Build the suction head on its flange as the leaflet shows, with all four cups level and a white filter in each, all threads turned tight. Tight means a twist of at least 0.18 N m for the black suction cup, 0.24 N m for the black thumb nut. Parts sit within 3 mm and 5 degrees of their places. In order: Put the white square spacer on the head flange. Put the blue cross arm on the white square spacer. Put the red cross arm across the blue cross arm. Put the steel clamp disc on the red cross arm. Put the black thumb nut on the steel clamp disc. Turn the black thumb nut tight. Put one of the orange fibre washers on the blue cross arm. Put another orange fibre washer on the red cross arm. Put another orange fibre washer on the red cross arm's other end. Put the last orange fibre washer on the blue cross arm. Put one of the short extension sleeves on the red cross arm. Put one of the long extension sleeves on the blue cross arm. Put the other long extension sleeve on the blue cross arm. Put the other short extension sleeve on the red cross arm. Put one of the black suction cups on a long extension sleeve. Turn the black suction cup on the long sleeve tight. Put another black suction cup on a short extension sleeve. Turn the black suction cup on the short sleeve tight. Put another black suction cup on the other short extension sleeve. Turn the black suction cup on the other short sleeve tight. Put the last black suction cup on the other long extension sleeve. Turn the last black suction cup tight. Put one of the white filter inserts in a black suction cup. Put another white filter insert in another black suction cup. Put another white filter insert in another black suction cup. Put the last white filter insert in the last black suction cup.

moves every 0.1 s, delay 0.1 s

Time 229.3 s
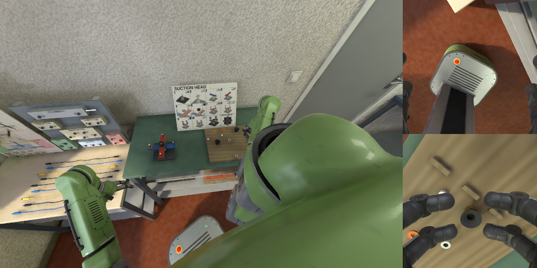C552 R581663372499600500425500566026t518479631i518521631m482521631r482479631e550623304 L405668287500600500544500590126t518574647i518426647m482426647r482574647e447623225 E465552

R555505502501515499500
R554506502501514499500
R554508502500514499500
R551509502500513499500
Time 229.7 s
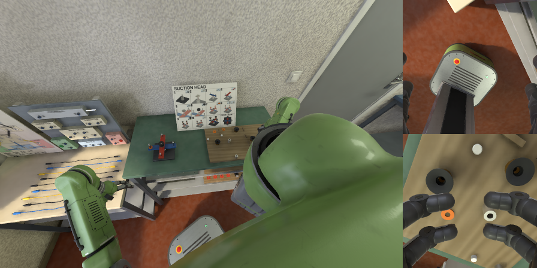C552 R604666373499600500440500580026t518479631i518521631m482521631r482479631e561622310 L405668287500600500544500590126t518574647i518426647m482426647r482574647e447623225 E465552

R539509502501510499500
R526508501501507498500
R512505500501504498500
hold
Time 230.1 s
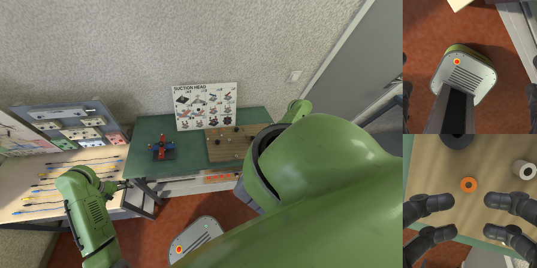C552 R618670374500600499452501588026t518479631i518521631m482521631r482479631e570619315 L405668287500600500544500590126t518574647i518426647m482426647r482574647e446623224 E465552

R499499499
hold
hold
R500499499
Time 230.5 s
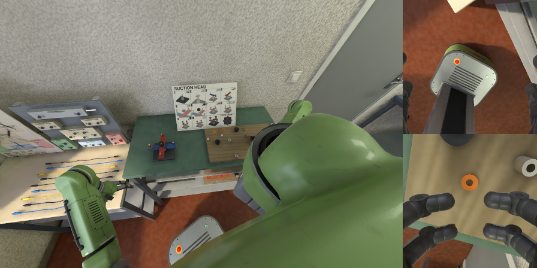C552 R619670374500600500452500588026t518479631i518521631m482521631r482479631e571620315 L405668287500600500544500590126t518574647i518426647m482426647r482574647e447623225 E465552

R499499499
R498498499
hold
hold
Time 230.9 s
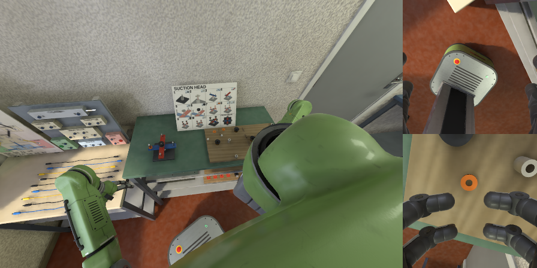C552 R618670374500600500452500588026t518479631i518521631m482521631r482479631e571620315 L405668287500600500544500590126t518574647i518426647m482426647r482574647e446623224 E465552

hold
hold
R500506498
R500513497
R500516497
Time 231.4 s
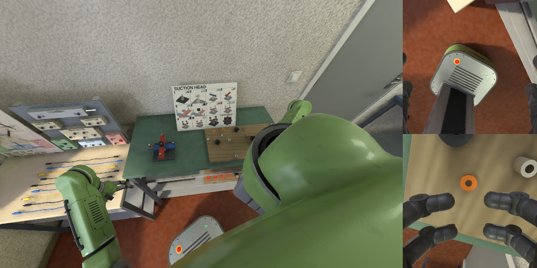C552 R618671374500600500452500588026t518479631i518521631m482521631r482479631e571620314 L405668287500600500544500590126t518574647i518426647m482426647r482574647e446623225 E465552

R500515499
R500515499
R500515499
R500511499
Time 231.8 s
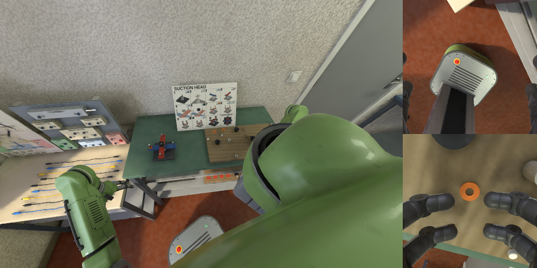C552 R618678374500600500452500588026t518479631i518521631m482521631r482479631e570622314 L405668287500600500544500590126t518574647i518426647m482426647r482574647e446623225 E465552

R500507499
hold
hold
R499500498t500503500i500497500m500497500r500503500
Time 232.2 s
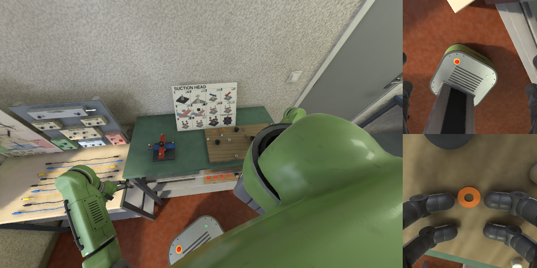C552 R619682374500600500452500588026t518479631i518521631m482521631r482479631e570623314 L405668287500600500544500590126t518574647i518426647m482426647r482574647e446623225 E465552

Rt500506500i500495500m500495500r500505500
Rr500505500
Ri500495500m500495500r500505500
Rt500502500i500495500m500495500r500505500
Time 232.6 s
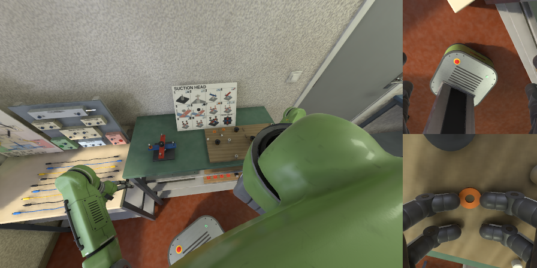C552 R619682374500600500452500588017t518484631i518517630m482517630r482483631e570623314 L405668287500600500544500590126t518574647i518426647m482426647r482574647e446623225 E465552

Rt500497500i500501500m500495500r500505500
Ri500501500m500495500r500505500
Rm500495500r500505500
Rm500495500r500505500
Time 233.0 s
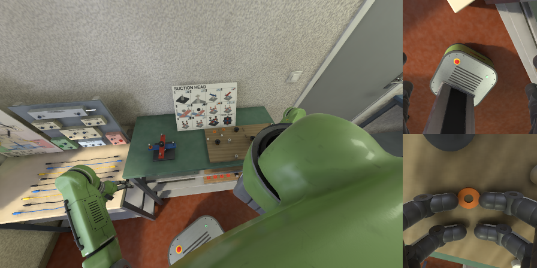C552 R619682374500600500452500588018t518482630i518516630m482511630r482489630e570623314 L405668287500600500544500590126t518574647i518426647m482426647r482574647e446623225 E465552

Rm500495500r500505500
Rt500502500i500500501m500498500r500502500
Rt500504499i500496498m500498498r500503498
Rt500505499i500495498m500497498
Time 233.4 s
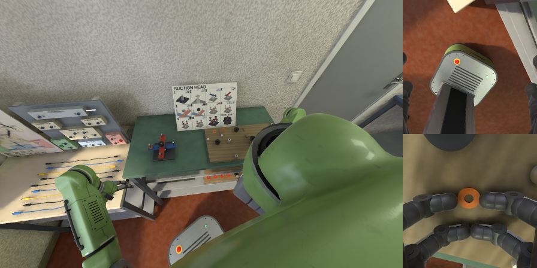C552 R619682374500600500452500588018t518483630i518516631m482507631r482493631e570623314 L405668287500600500544500590126t518574647i518426647m482426647r482574647e446623225 E465552

Rr500503498
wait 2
R500497499
R500493499
R498487498
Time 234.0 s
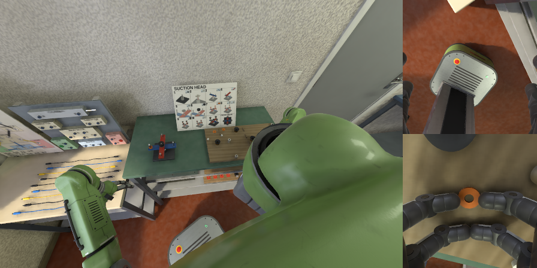C552 R618682374500600500452500588016t518484631i518516630m482506630r482494630e570623314 L405668287500600500544500590126t518574647i518426647m482426647r482574647e446623225 E465552

R493483497500499500500
R480480496500496500500
R465480494500494500500
R454482492500492501500
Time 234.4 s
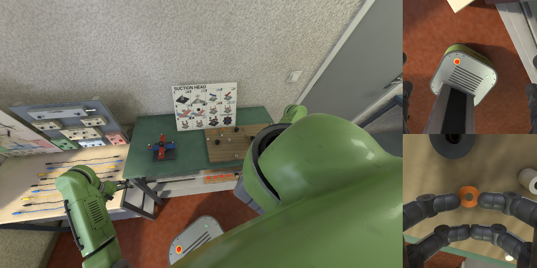C552 R615676373500600500450500587014t518485631i518515630m482506630r482494630e568623312 L405668287500600500544500590126t518574647i518426647m482426647r482574647e446623224 E465552

R448485491500491501500
R445489491500491501500
R445491491499491501500
R445493491499490501500
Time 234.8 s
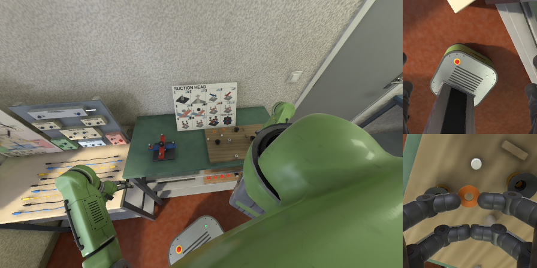C552 R595670370501600501440499580014t518485631i518515630m482506630r482494630e557628306 L405668287500600500544500590126t518574647i518426647m482426647r482574647e447623225 E465552

R445493492499490501500
R444494491499490501500
R444494491499490501500
R444495491500490501500
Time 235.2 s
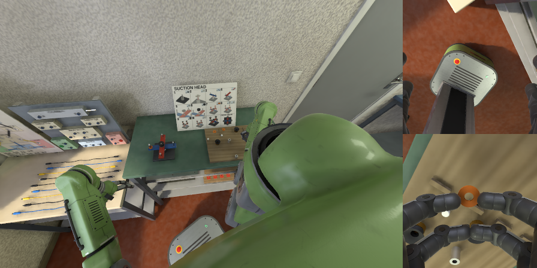C552 R572667367500600500430500571014t518485631i518515630m482506630r482494630e546629298 L405668287500600500544500590126t518574647i518426647m482426647r482574647e447623225 E465552

R444494491500490501500
R444494491500491500500
R444494491499491500500
R445495491499490501500
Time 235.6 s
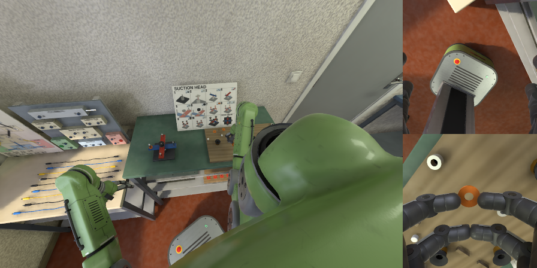C552 R549664364501600501421500561014t518485631i518515630m482506630r482494630e539629292 L405668287500600500544500590126t518574647i518426647m482426647r482574647e447623225 E465552

R445495491500490501500
R444495491500490501500
R444494491500491501500
R445494491499491501500
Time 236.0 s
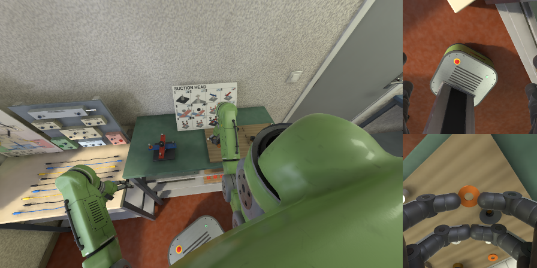C552 R526662360501600501413501549014t518485631i518515630m482506630r482494630e533628289 L405668287500600500544500590126t518574647i518426647m482426647r482574647e447623225 E465552

R445494491500490501500
R445494491500490501500
R444494491500490501500
R444494491500491501500
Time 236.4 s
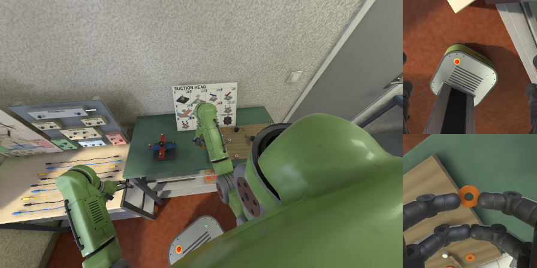C552 R504660357501600500407501537014t518485631i518515630m482506630r482494630e528626289 L405668287500600500544500590126t518574647i518426647m482426647r482574647e447623225 E465552

R445494491500491501500
R445494491500490501500
R445495491500490501500
R445496491500490501500
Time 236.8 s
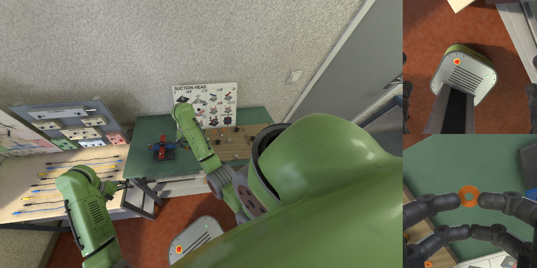C552 R481658353501600500403501524014t518485631i518515630m482506630r482494630e520623293 L405668287500600500544500590126t518574647i518426647m482426647r482574647e447623225 E465552

R445496491500491501500
R446497491500491502500
R449500492500491502500
R460503494500493501500
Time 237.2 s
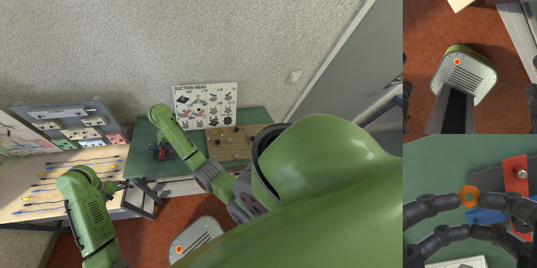C552 R458657350501600500401501511014t518485631i518515630m482506630r482494630e508622298 L405668287500600500544500590126t518574647i518426647m482426647r482574647e447623225 E465552

R474506495500495501500
R488504497
R497501499
hold
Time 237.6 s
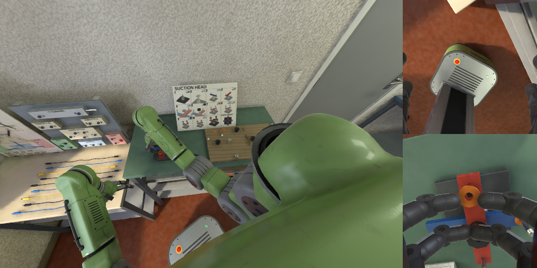C552 R446659348501600500400501503014t518485631i518515630m482506630r482494630e501622300 L405668287500600500544500590126t518574647i518426647m482426647r482574647e448623224 E465552

hold
hold
hold
hold
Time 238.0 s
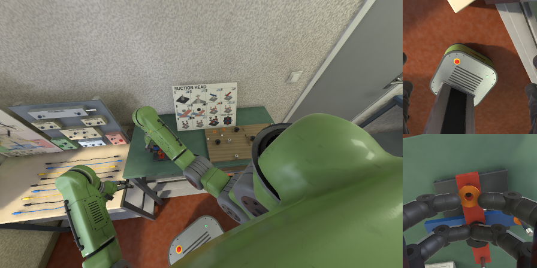C552 R446659348500600500400500503014t518485631i518515630m482506630r482494630e501623300 L405668287500600500544500590126t518574647i518426647m482426647r482574647e447623225 E465552

R502500500
hold
hold
hold
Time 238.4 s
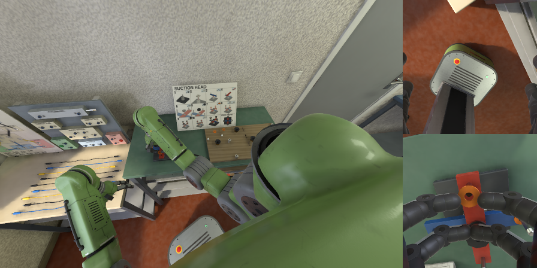C552 R446659348500600500400500503014t518485631i518515630m482506630r482494630e501623300 L405668287500600500544500590126t518574647i518426647m482426647r482574647e447623225 E465552

R501500500
R501502500
R501505500t500504499i500496499m500497499r500504499
R501508500e500502499
R500510500e501503500
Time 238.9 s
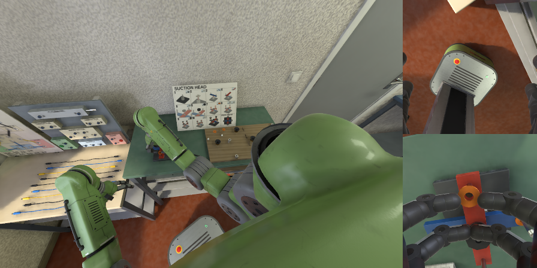C552 R446661348500600500400500503014t518485631i518515630m482507630r482494630e501624300 L405668287500600500544500590126t518574647i518426647m482426647r482574647e447623225 E465552

R501512499e501505499
R501512499
R501514499
R501514499
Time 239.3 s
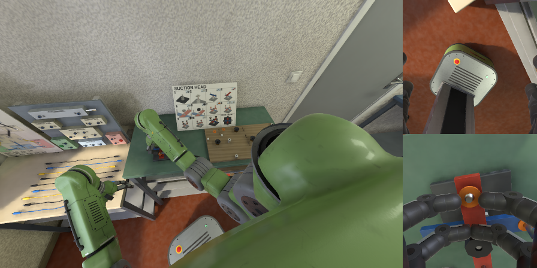C552 R445664349500600500400500503015t518485630i518516630m482507630r482494630e501624301 L405668287500600500544500590126t518574647i518426647m482426647r482574647e447623225 E465552

R500505500
hold
hold
R501500499
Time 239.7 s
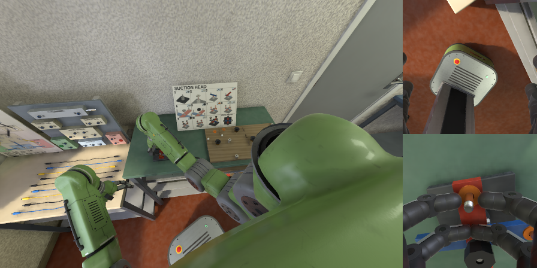C552 R446668348500600500400500503014t518485631i518516631m482507630r482494630e502626299 L405668287500600500544500590126t518574647i518426647m482426647r482574647e447623224 E465552

hold
Rt500502499r500502499
Rt500501500i500499500m500499500r500501500
Rt500499500i500501500m500501500r500499500
Rt500498500i500502500r500499500
Rt500497500i500503500m500502500r500498500
Rt500497500i500503500m500503500r500497500
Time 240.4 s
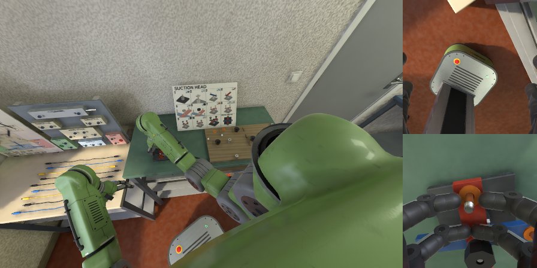C552 R446668348500600500400500503016t518484631i518516631m482508631r482493631e502626300 L405668287500600500544500590126t518574647i518426647m482426647r482574647e447623225 E465552

Rt500494501i500506500m500507500r500493500
Rt500493501i500506500m500510500r500489500
Ri500504500
Rt500499499i500501500
